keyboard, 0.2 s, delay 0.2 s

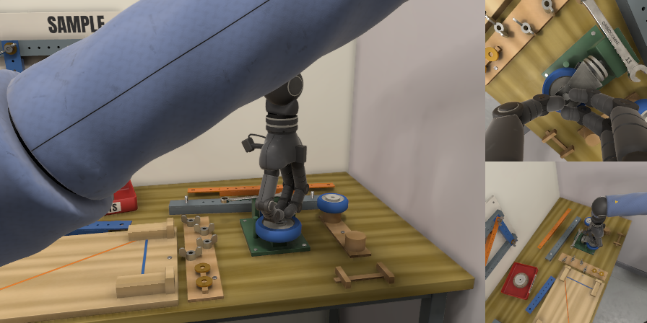R 72 363 777, 1 100 -1, 58 0 82, 0, tips 0 -14 159, 15 13 161, -15 2 157. Base. Camera 434, -1 30 95, 100 2 0

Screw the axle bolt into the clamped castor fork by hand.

> d1 w1 q9 z7 thumb 0 -3 0 index 0 3 0 middle 0 3 0
